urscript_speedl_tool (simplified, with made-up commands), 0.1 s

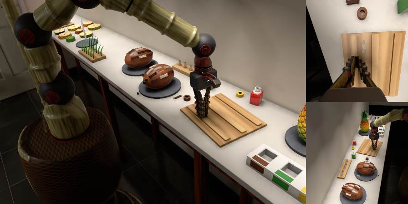R 138 619 832, 0 100 0, 90 0 44, 11. Base. Camera 1510, -6 55 83, 99 11 0

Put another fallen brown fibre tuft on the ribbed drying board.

speedl(in_tool([0.000, -0.004, 0.006, -0.04, -0.01, 0.00]), a=5)
rq_move(226)
set_base([0.000, 0.000, 0.00])
